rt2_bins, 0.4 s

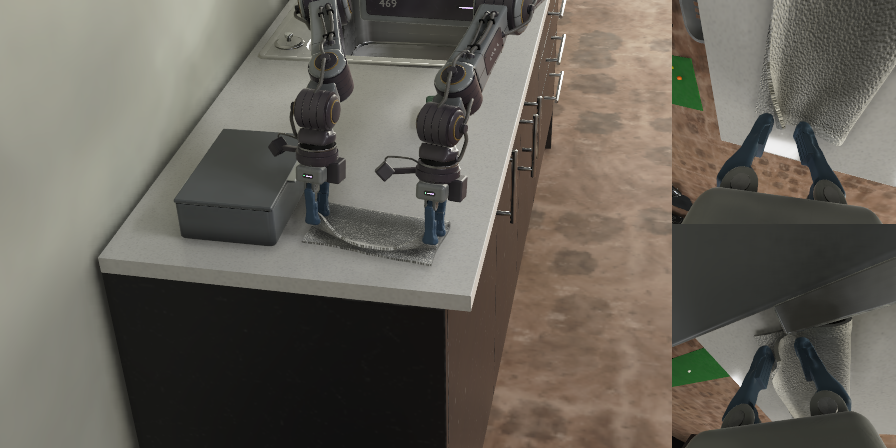R 572 -82 37, 17 -1 -99, -98 9 -17, 24. L 590 121 37, 21 -2 -98, -97 9 -22, 24. Base. Camera 2042 477 1032, -79 -28 -54, -30 95 -6

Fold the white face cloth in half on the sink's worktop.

0 106 130 175 128 128 128 171 106 130 176 128 128 128 172 128 128 128
